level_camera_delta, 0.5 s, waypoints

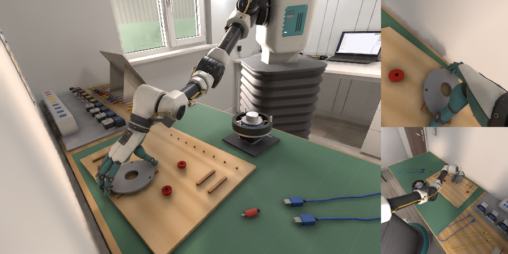R -195 370 410, -2 100 -2, -71 -3 -70, 96, tips 15 -29 113, 21 122 114, 4 123 114, -12 123 111, -29 119 90. Base. Camera 387, -4 48 88, 100 9 0

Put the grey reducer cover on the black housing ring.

R500501500500500500500t500505503i500495504m500495504r500495504l501495504 B500500500
